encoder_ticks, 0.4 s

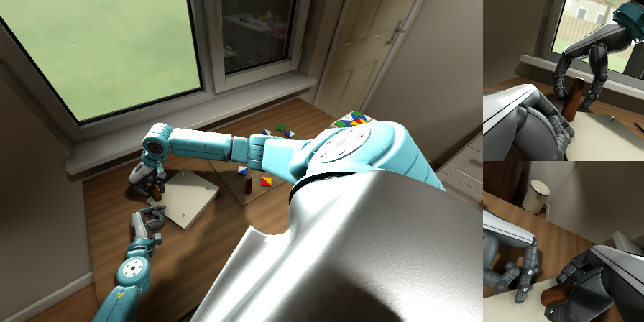R joints 46 35 -42 85 53 -68 -6, 546 -218 850, -11 -7 -99, 80 59 -13, 35, tips 15 22 124, 22 72 125, 4 72 125. L joints 39 -6 -71 53 -67 -14 166, 501 -198 811, 13 -88 -46, -98 -6 -16, 0, tips 21 -44 80, 18 -46 124, 6 -43 74. Torso joints 327. Base. Head -57 47. Camera 103 -67 1383, 37 -58 -73, -84 -54 0
2570,2447,1570,3017,2651,1278,1975,35,15,22,124,22,72,125,4,72,125,2488,1985,1240,2649,1287,1887,3942,0,21,-44,80,18,-46,124,6,-43,74,327,0,0,2048,1394,2578

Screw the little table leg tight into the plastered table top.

2697,2375,1543,2700,2990,1146,1200,15,15,33,124,21,62,125,4,61,125,2483,1980,1242,2631,1267,1894,3954,0,22,-45,81,19,-39,120,6,-43,74,326,0,0,2048,1394,2578
